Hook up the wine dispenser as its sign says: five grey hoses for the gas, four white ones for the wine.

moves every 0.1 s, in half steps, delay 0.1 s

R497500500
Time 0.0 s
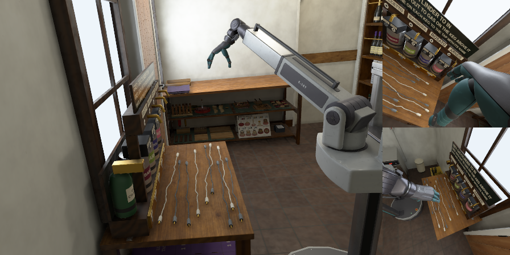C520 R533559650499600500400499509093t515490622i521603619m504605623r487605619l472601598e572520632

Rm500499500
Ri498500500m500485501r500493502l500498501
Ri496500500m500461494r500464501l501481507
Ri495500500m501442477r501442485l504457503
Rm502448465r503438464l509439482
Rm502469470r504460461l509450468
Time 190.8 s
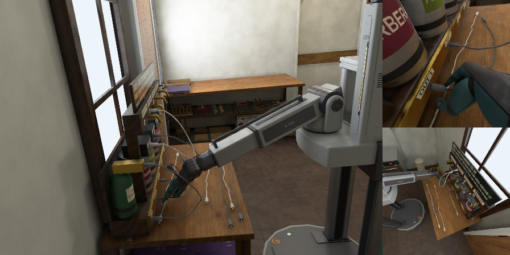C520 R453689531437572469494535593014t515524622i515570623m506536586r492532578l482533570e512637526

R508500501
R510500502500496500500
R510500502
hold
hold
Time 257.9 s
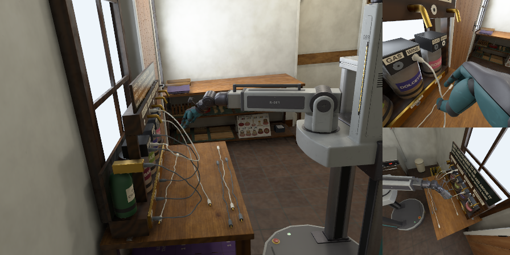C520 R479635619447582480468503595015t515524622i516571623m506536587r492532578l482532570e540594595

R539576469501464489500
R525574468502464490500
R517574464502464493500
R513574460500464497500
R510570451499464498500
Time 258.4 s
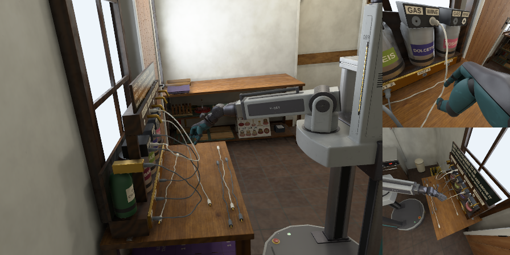C520 R489656609463586466439505579015t515524622i516571623m506536587r492532578l482532570e550608597

R508566442498464501500
R509562431497464503500
R509558423494464505500
R509550416491464508500
R509542410489466509500
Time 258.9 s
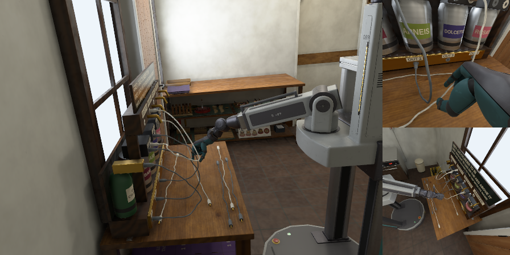C520 R493674592474585454416504554015t515524622i516571623m506536587r492532578l482532570e553623594

R511532406488468511500
R511524403487468509500t500501500i500498500
R515520402485468508500t500505500i500495500
R519518404484470509500
R522512409484472506500t500504499i500495499
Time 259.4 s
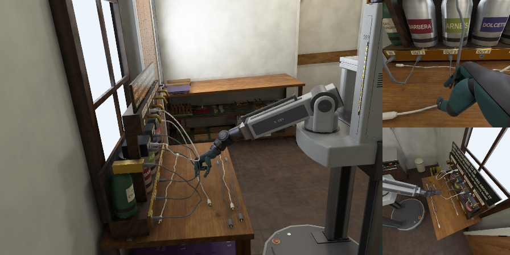C520 R497682565483577439404500527013t515525622i516569623m506536587r492532578l482532570e554634585

R522506419486474505500t501513496i502485497m500499497r500499497l501500498
R521504436490480504500t500499500i500499500m500499500r500500499l501500500
R519502454491484502500t500509498i501488498m500498498r500499498l501500499
R518500471t501516494i503475493m500498496r500499496l501500497
R517500483t503525489i506463489m500497495l502499496
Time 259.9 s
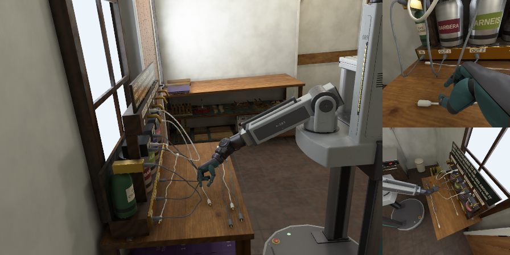C520 R501684547493569428400498507008t516533621i515571623m506539590r492531577l482532569e554640578

Rt499491503i500496500m500497498r500500502l500501502
Ri500502500m500498500r500501503l500500504
Ri500503501m500497500l500501502
Ri500498500m500494496l500501502
R514506483i500495500
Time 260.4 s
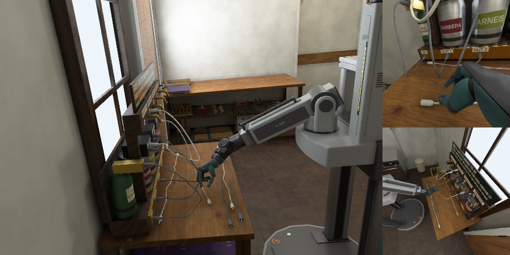C520 R502684546494568427400498506010t515532621i515571623m506542592r492531578l482532570e554640578

R512518465i500491499m500492493
R515530447i501489499m500491492
R519544436501500502500i501488499m500490491
R502498499500500500500t500498500m500489489
R504490507i502486499m500489488
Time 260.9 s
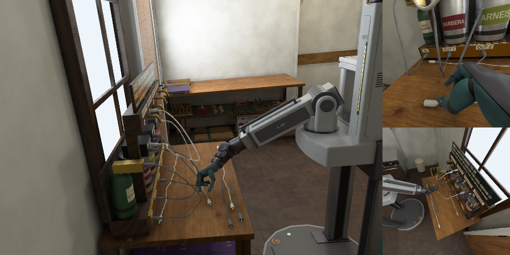C520 R501688541493568427400498508014t515529622i514575623m506542593r492532578l482532570e553643573

R511506485i502488499m500491488
hold
hold
hold
R514504485i500493499
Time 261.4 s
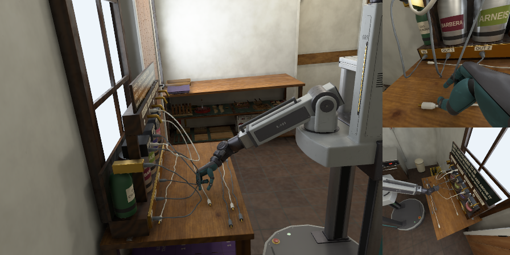C520 R499686543494568427400499507009t515527622i516567623m506535586r492532578l482532570e552642576

R509504486m500495493
hold
Ri500494499
Ri500495499m500496494
hold
Rm500497495
Ri500496499
Rm500497496
hold
Rm500497496
R510504496500502500500t500502500i500496500m500499499
